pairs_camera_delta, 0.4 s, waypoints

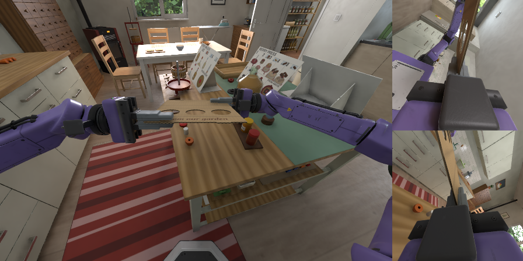R 62 -97 461, -100 0 0, 0 -92 -40, 6. L -64 -24 294, 100 0 1, 0 -92 -40, 6. Base. Camera 1280, 0 -72 -69

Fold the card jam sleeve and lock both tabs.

R: position x=+0 y=+1 z=-1 rotation rx=-10.6 ry=+0.0 rz=+0.1 grip=-3 | L: position x=-1 y=+0 z=+1 rotation rx=+11.2 ry=+0.0 rz=+0.1 grip=-2
